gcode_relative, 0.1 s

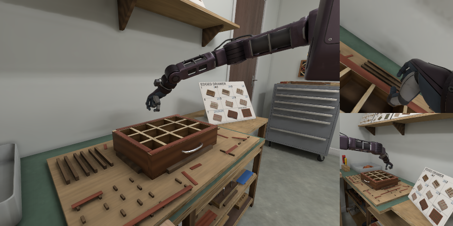R 646 46 148, 0 17 -98, 100 0 0, 17, tips 14 19 90, 14 60 91, 5 36 62, -8 34 56, -18 33 50. Base. Camera 73 471 322, 71 -66 -25, -68 -73 0

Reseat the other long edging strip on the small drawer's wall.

G91 G1 X0.6 Y0.5 Z-6.9 A0.0 B0.0 C0.0 S17.2
